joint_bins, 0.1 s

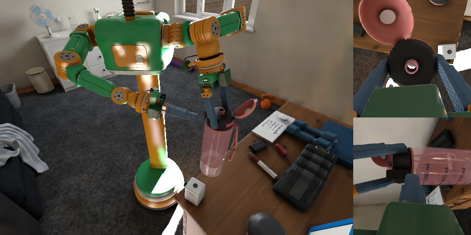R joints 82 -3 -108 73 -124 -8 -60, 383 255 258, 14 97 -22, -2 -22 -98, 0. L joints 128 60 -119 99 -90 93 -87, 393 330 273, 15 26 -95, 87 -50 0, 73. Torso joints 891. Camera 793 243 585, -78 -8 -63, -8 100 -2

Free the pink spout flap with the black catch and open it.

128 128 128 128 128 128 128 0 128 128 128 128 128 128 128 204 128
